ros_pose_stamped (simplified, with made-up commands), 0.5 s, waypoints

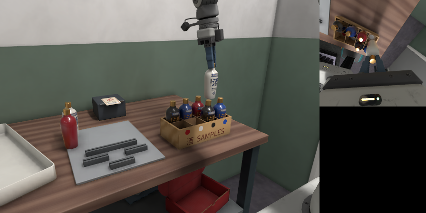R 581 -141 241, -15 -9 -98, 51 -86 1, 18. Base. Camera -11 407 363, 82 -46 -33, -49 -87 0
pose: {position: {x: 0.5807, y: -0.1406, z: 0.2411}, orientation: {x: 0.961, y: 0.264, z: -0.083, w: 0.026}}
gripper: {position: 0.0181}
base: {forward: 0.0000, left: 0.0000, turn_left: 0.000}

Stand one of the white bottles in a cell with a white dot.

pose: {position: {x: 0.5794, y: -0.1400, z: 0.1627}, orientation: {x: 0.960, y: 0.264, z: -0.084, w: 0.026}}
gripper: {position: 0.0000}
base: {forward: 0.0001, left: 0.0000, turn_left: 0.000}
